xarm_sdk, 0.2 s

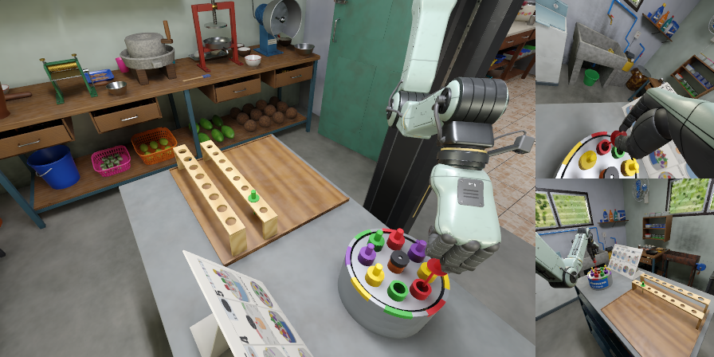R 451 486 237, 0 1 -100, 60 80 1, 1, tips 20 41 148, 22 69 150, 8 54 76, -13 52 68. Camera 840 594 648, -32 -69 -65, -90 43 0
arm.set_servo_cartesian([450.5, 486.3, 236.8, 179.6, -0.3, 143.0])
arm.set_gripper_position(8)
arm.move_thumb(20.5, 41.3, 148.4)
arm.move_index(22.2, 68.6, 150.2)
arm.move_middle(7.9, 54.3, 75.6)
arm.move_ring(-13.4, 51.9, 67.7)

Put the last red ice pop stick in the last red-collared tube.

arm.set_servo_cartesian([451.5, 486.4, 208.2, 179.2, -0.4, 143.0])
arm.set_gripper_position(2)
arm.move_thumb(21.6, 50.4, 145.7)
arm.move_index(23.4, 59.9, 147.0)
arm.move_middle(7.9, 53.7, 76.1)
arm.move_ring(-13.4, 51.3, 68.0)
